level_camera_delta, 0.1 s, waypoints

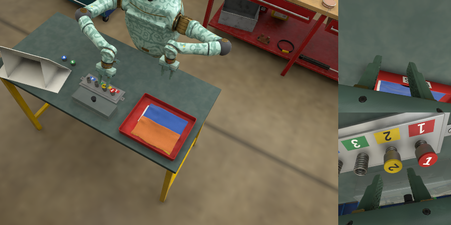R -277 1335 988, -20 90 -38, 89 0 -46, 43. L 100 1293 1047, -8 99 -13, 89 1 -45, 44. Base. Camera 2271, 8 85 52, 100 -9 0

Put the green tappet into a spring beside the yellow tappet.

R500490500500501500500 L499499500500499499500 B500499500
